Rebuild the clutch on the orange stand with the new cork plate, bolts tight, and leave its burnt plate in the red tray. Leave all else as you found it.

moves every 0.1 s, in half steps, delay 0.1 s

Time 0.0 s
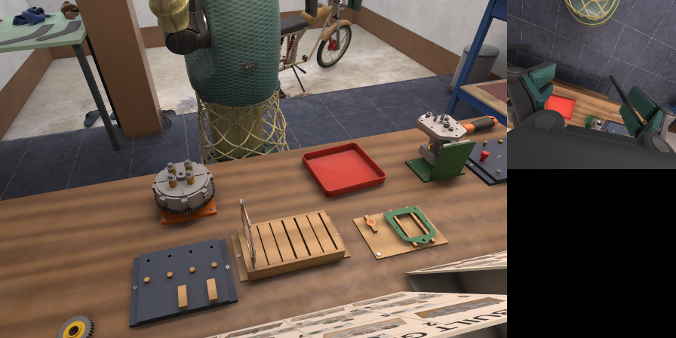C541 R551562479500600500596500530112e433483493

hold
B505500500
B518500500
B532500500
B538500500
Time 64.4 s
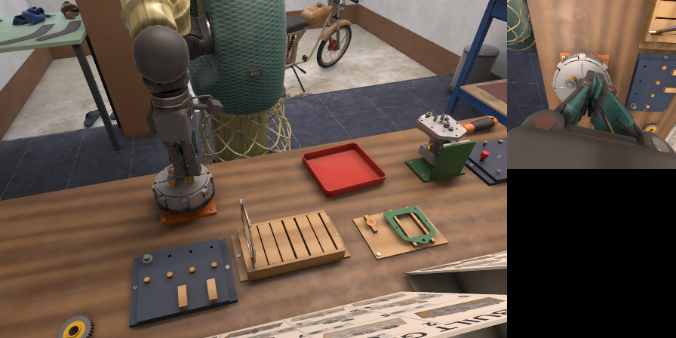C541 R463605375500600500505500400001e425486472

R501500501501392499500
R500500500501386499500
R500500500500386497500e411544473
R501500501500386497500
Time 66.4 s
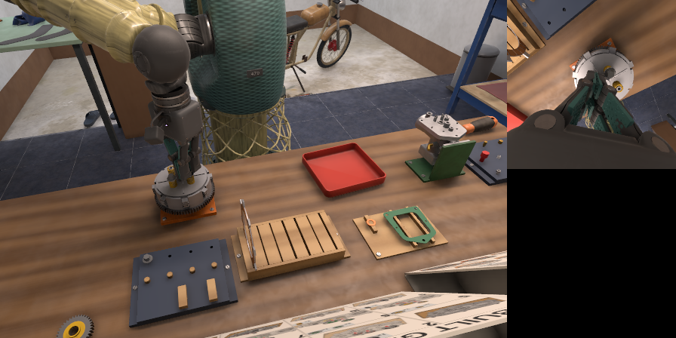C541 R463604375499600500413499550000e370530449

R500500500501410499500e489528491
R501500501500426500500
R500500500500444500500
R500500500501462499500
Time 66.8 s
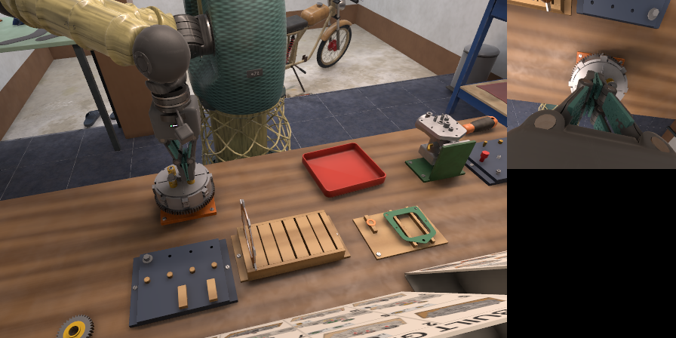C541 R463604375499600500401499485000e368536447

R500500500501482499500
R501500501500494500510
R501500501500500500509
hold
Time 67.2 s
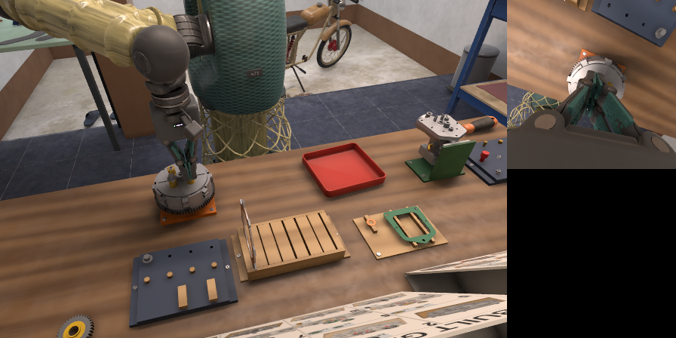C541 R463604375500600500406500467006e367537447

hold
R500494500500512500500
R503486500500542500500e503490503
R503484500499574501500e507480507
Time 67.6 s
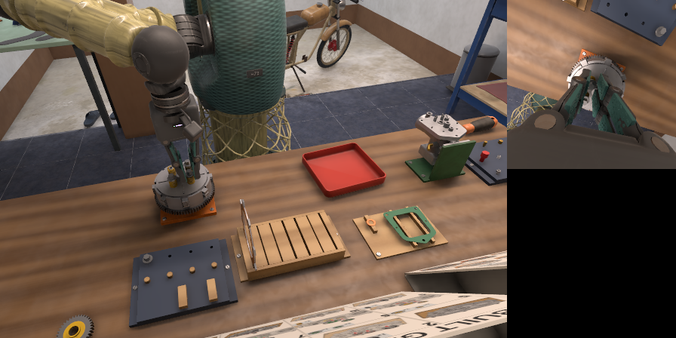C541 R463604375500600500404500471015e367536447

R501490501499592501500e510474510
R501496501500602500500e511472511
R500498500501606501500
R500500500501606501500
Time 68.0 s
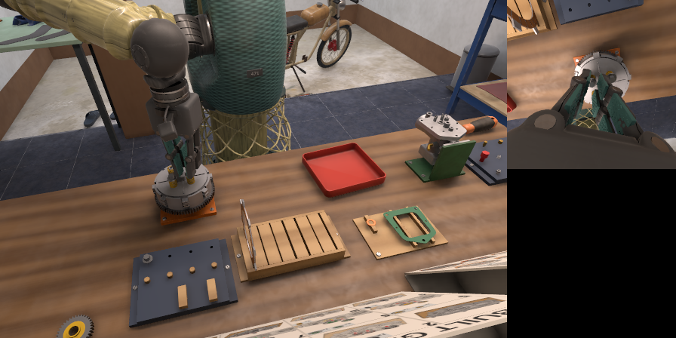C541 R464602375500600500406500535015e369531449

R501498501500606500500e516468513
R500498503499606501500
R499500501500608500500e520466514
R503498500500606500500
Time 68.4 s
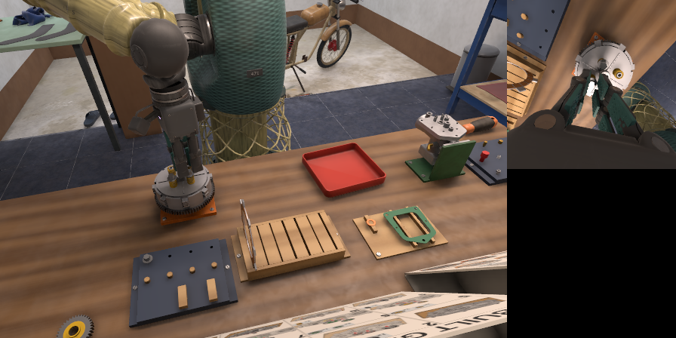C541 R463602375500600500460500592015e373523452

R501498501501608501500e527462516
R501498501501610501500
R500500500499612501500e534456520
R500498500499612501500
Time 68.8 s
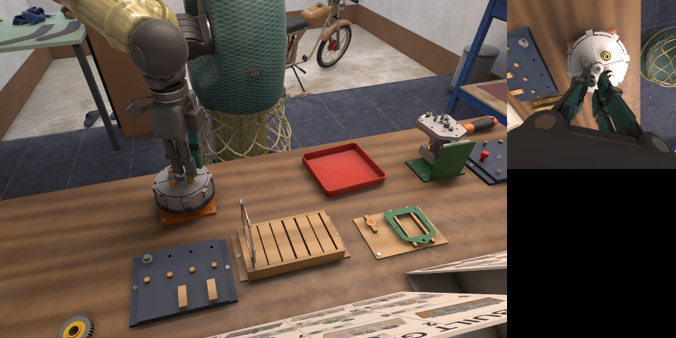C541 R463602375500600501539499592015e379515456

R501498501500610500500e542454520
R501498501501612501500
R500498500501612501500e554452523
R500498500500612500500
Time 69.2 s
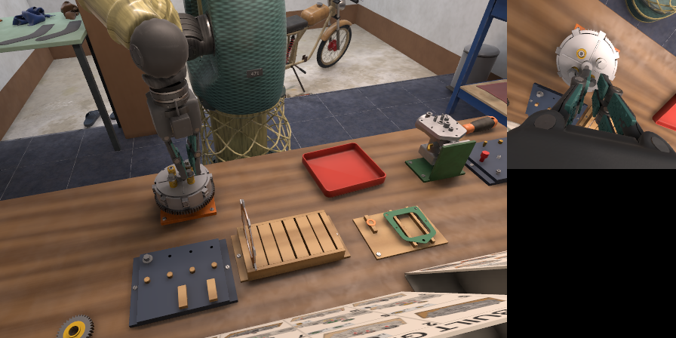C541 R463602375500600500595500532015e389505460

R501498501500612500500e562454526
R501498501501610501500
R501498499500612503500e573458526
R500498500499612501500
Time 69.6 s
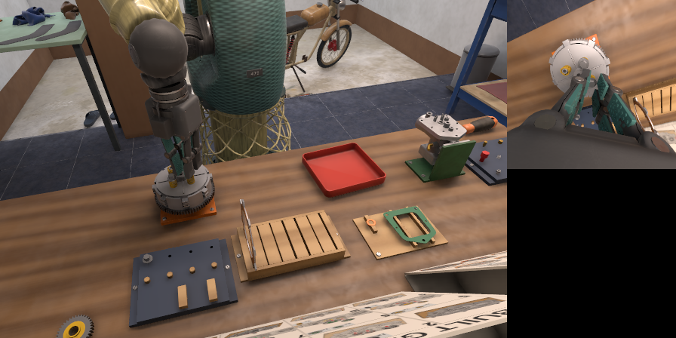C541 R463602375500600501587500450015e402495466

R501498501500610500500
R501500501500608500500e586468524
R500508500501598501500
R500516500501582501500e569488510
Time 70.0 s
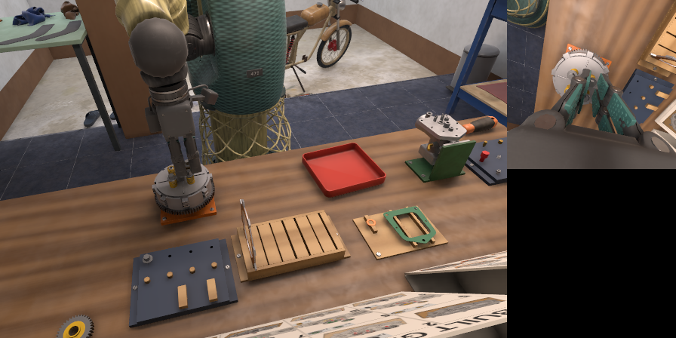C541 R463602375500600500521500402015e420487471

R500512500499550501500e541494504
R500504500499518501485e514498503
hold
R500500500500500500500
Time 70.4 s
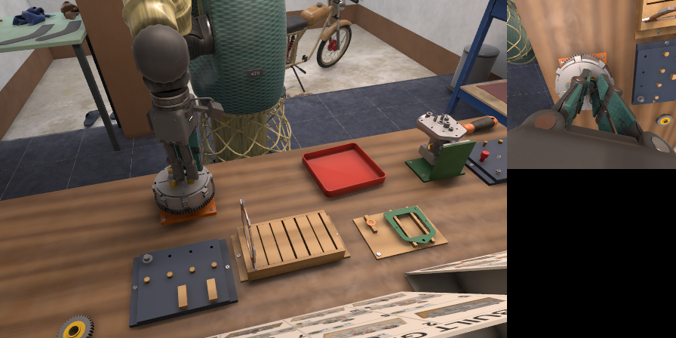C541 R463604375500600500481500402015e430485473

hold
hold
hold
R501500501500484500500
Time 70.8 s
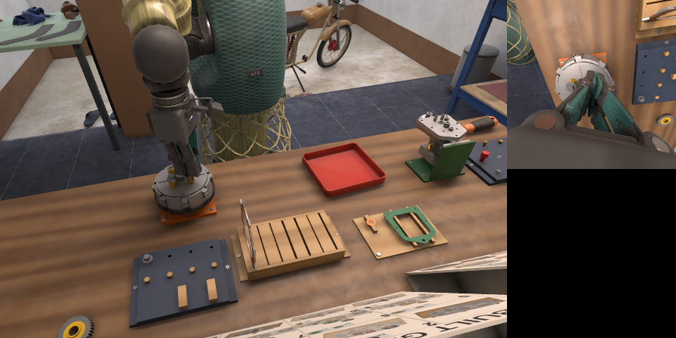C541 R463605375500600500481500402001e430485473

R501500501500464500500
R500500500500444500500
R500500500501428499500e435516483
R500500500501408499500
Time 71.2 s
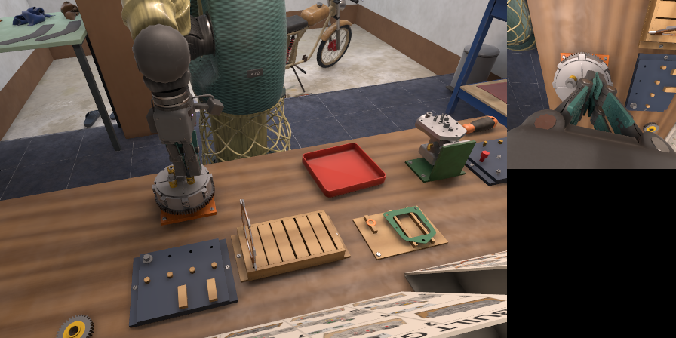C541 R463605375499600500505500400001e425486471

R500500500500392497500e408534476
R500500500500386497500
R500500500500386497500e412544474
R501500501501384499500e415548472
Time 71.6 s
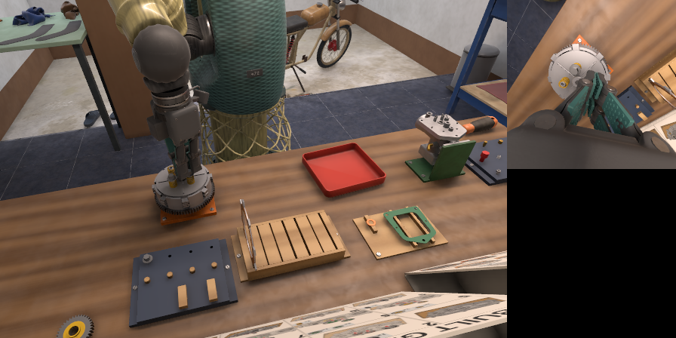C541 R463604375499600500573500432000e408492467

R501500501501386499500
R501500501501386499500e432552474
R501500501499386499500
R500500500499384499500e442552476
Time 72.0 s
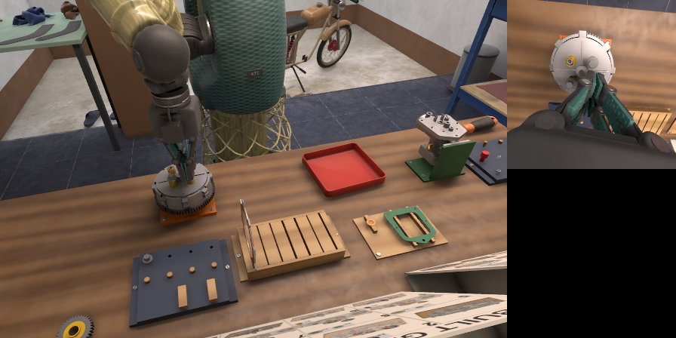C541 R463604375499600500599501512000e391503461

R501500501501384499500
R500500500501388499500e458550477
R501500501499390499500
R501500501499390499500e465546482
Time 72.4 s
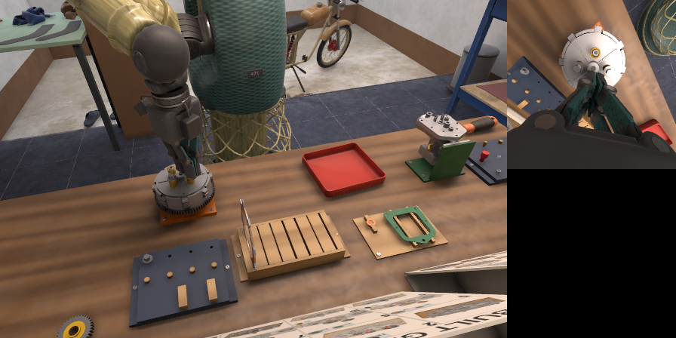C541 R463604375500600501555500583000e381514456

R501500501500390500500
R500500500501390499500e472544483
R501500501500390497500
R501500501500392497500e476540484
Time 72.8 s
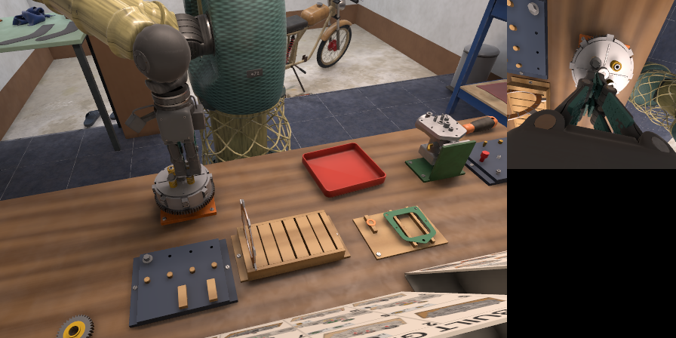C541 R463604375499600500475500597000e374523452

R501500501500394500500
R501500501500396500500e483534486
R501500501501394499500
R500500500501400499500
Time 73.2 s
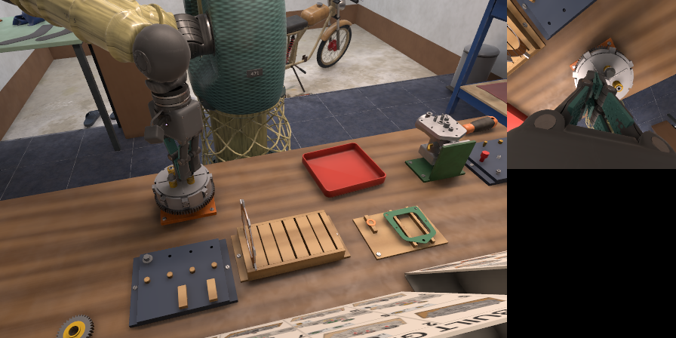C541 R464604375499600500413500550000e370530449

R500500500501412499500e490528490
R501500501500424500500
R501500501500442500500
R501500501500462500500
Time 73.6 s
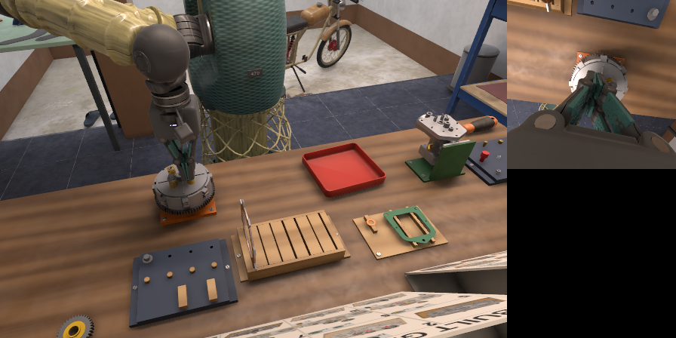C541 R464604375500600500401500484000e368536447

R500500500500482500500
R500500500501496499510
R500500500500500500509
R501500501500500500500
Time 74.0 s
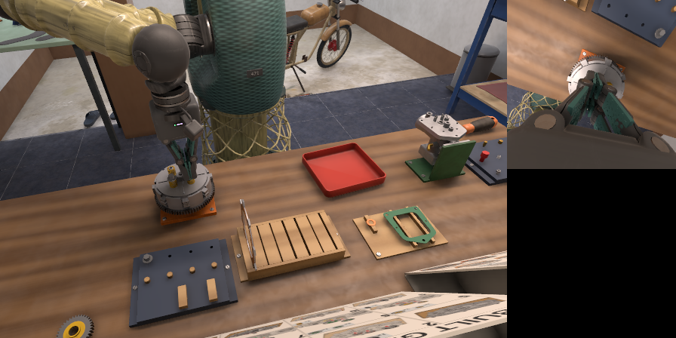C541 R463604375500600500405500467006e367537447

hold
R503494500500512500500
R501488499500544500500e504490504
R501484501500574500500e507482507
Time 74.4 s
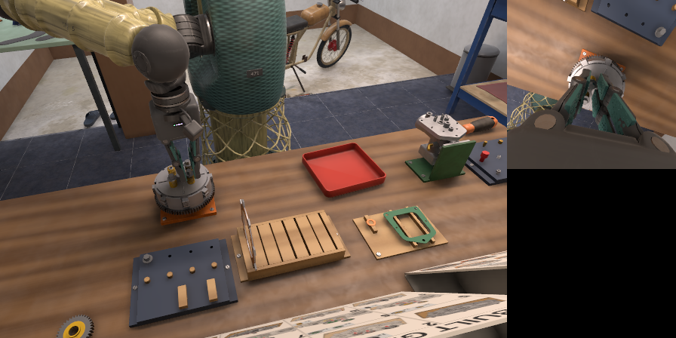C541 R464604375500600500404500470015e367536447

R500490503501594501500e510474510
R500496500501602501500e513470510
R501500499499606501500
R501500501499606501500e516468513
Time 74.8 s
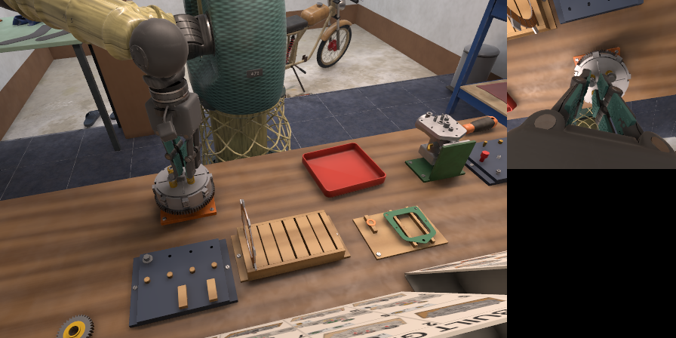C541 R463602375500600501406500534015e369532449

R500498503500606500500
R501498501500608500500e518466513
R501498501501606501500
R501498501501606501500e524462513
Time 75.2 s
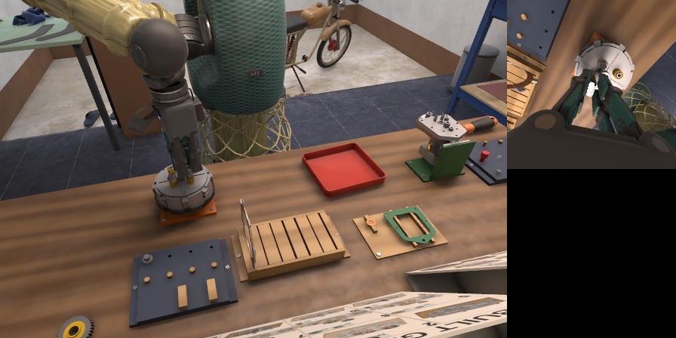C541 R463602375500600500460500592015e373524452

R500498500500608500500
R500498500499610501500e530458518
R501498501500610503500
R503498500501610501500e540456520
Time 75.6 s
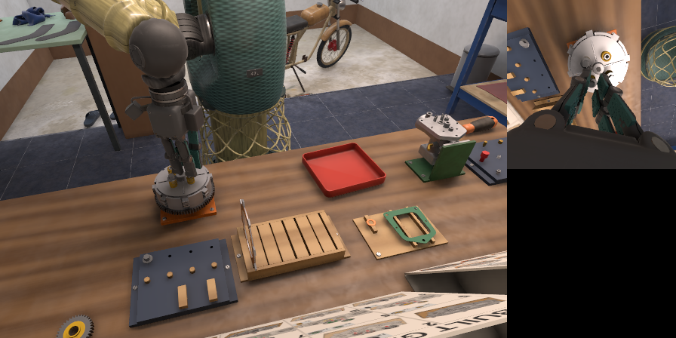C541 R463602375500600500540500592015e379515456

R503498500500612500500
R499500501500612500500e545454523
R499498501500612500500
R501498501501612501500e557452523
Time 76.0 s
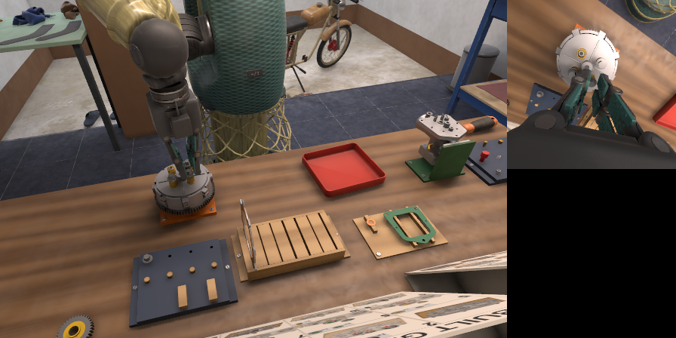C541 R463602375500600500595500532015e388505460

R503498500500612503500
R501500499499610501500e568456526
R501498501500610500500
R499498501500610500500e573462526
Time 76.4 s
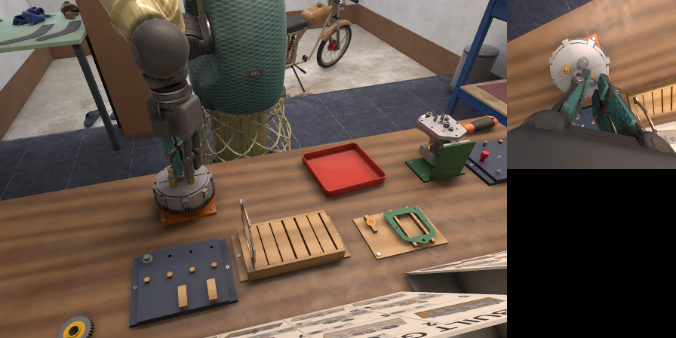C541 R464602375500600500587500450015e402495466

R500498500501612501500
R501500501501610501500e585468523
R501508501499600501500
R500516500499582501500
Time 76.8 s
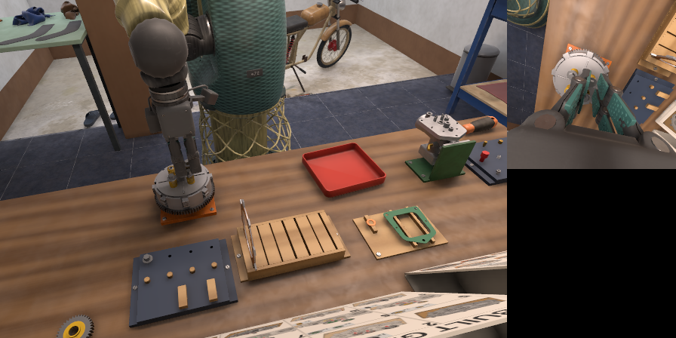C541 R463602375500600501521501402015e419487471

R500512500500550500500e541494504
R500504500500518500485e508500500
hold
hold
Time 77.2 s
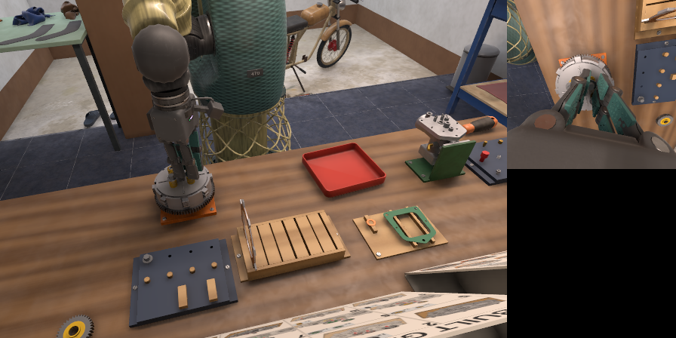C541 R463605375500600500481500402012e429485473

hold
hold
hold
R500498500500484500500
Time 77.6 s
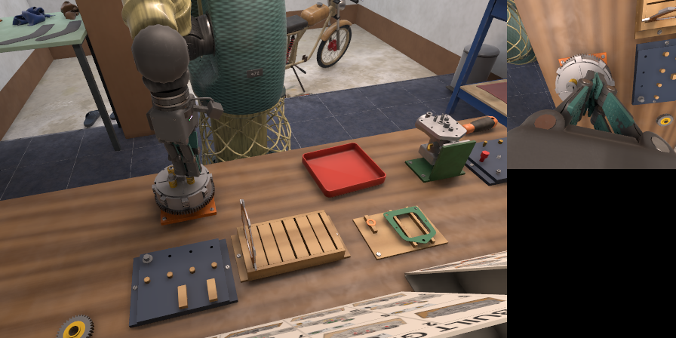C541 R463605375500600500481500402001e429485473

R500498500500466500500
R500498500500448500500
R501498501500430500500e441516486
R501498501500412500500
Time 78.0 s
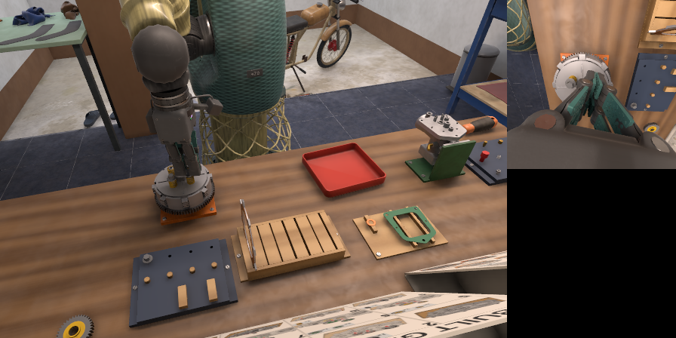C541 R463605375500600500504500400001e424486471

R500498500501396499500e414532476
R500498500501390499500
R500498500500390497500e415542474
R501498501500390497500
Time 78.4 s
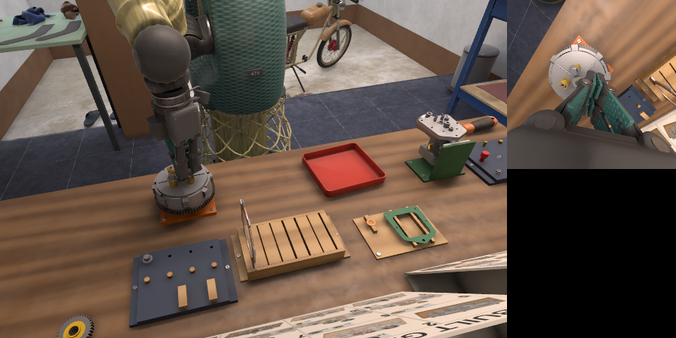C541 R463604375499600500571501430001e407493466

R501498501500388497500e425550473
R501498501500388500500
R500498500500388500500e438552474
R501498501500388500500
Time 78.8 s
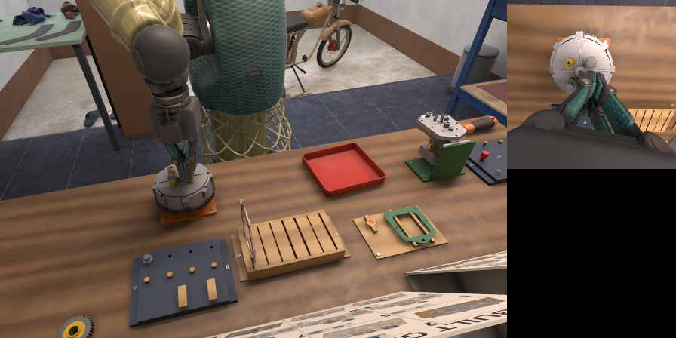C541 R463604375500600500600500506000e392502461

R500498500500390497500
R501498501501388499500e455550477
R501498501500388500500
R500498500500390500500e465546482
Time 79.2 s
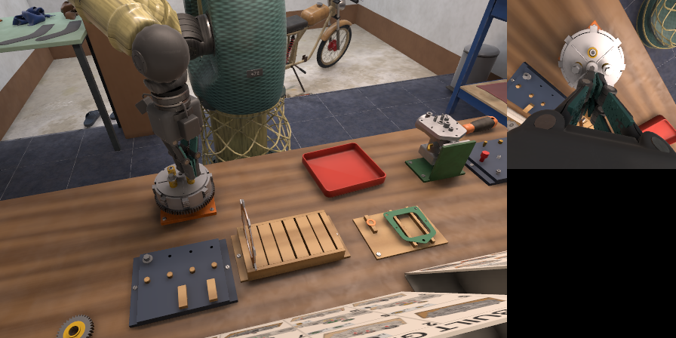C541 R463604375500600500562500579000e381513456

R501498501501388499500
R501498501501390499500
R501498501499392499500e476540484
R501498501499394499500
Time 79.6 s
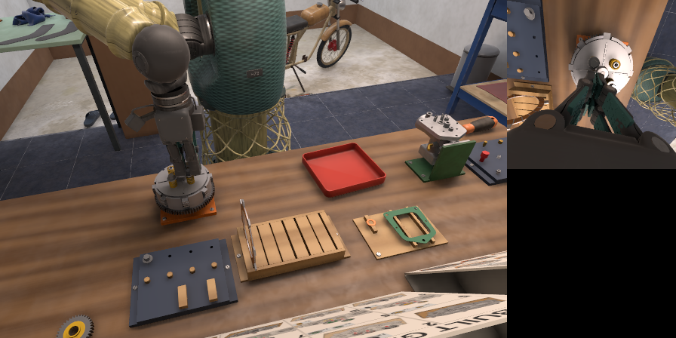C541 R463604375499600500483499598000e375522452

R500498500501394499500e479538484
R501498499501394499500
R503498500500394497500
R501498501499402499500e487530490
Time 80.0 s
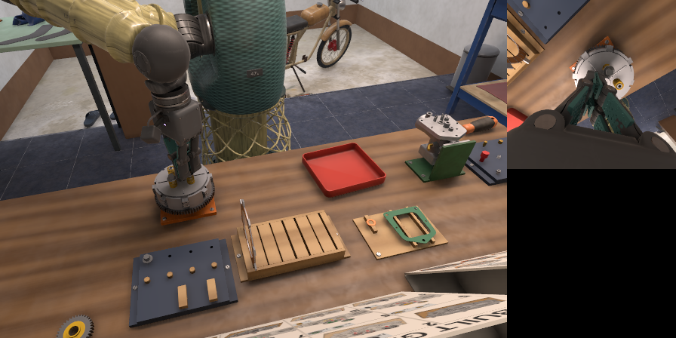C541 R463604375499600500418499557000e370530449

R501498501500416500500
R501498501500434500500
R501500501501452499500
R501498501501472499500
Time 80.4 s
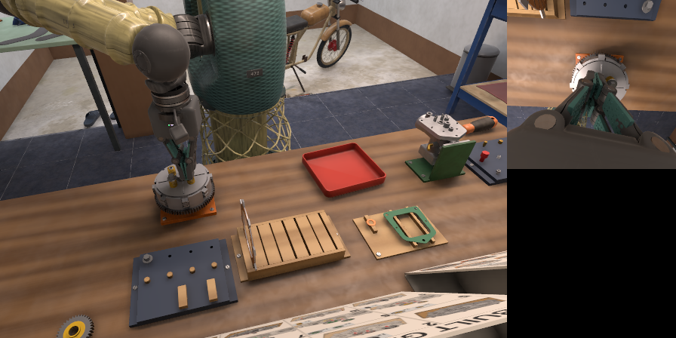C541 R464604375500600500400500496000e368535448

R500494500500490500500
R500492500
hold
hold
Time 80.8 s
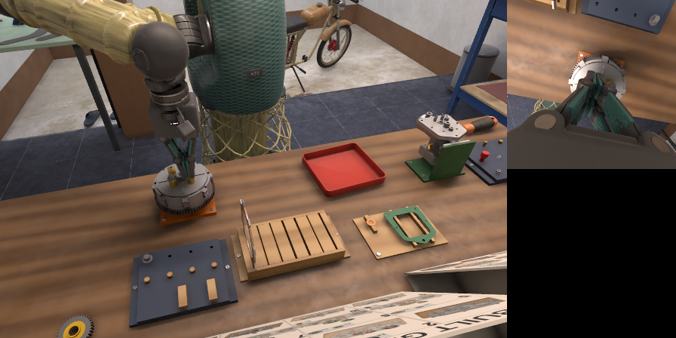C541 R463603375500600500401500484000e368535448

hold
R501478501e499500501
R501458496
R496460473500502500500
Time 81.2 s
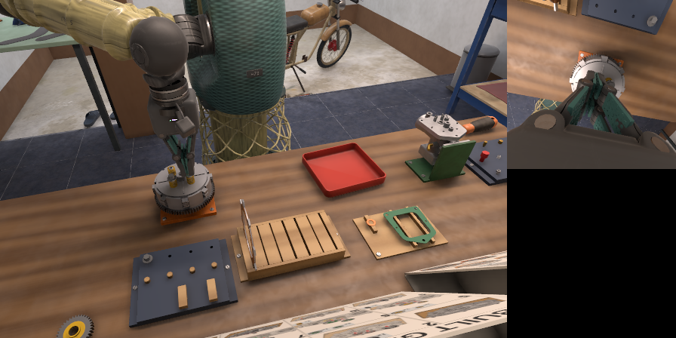C541 R463600375500600500401500484000e368535448

R492478443500504500500
R485500414500506500500
R479514397499506501500e540518463
R479520391499508501500e544526459
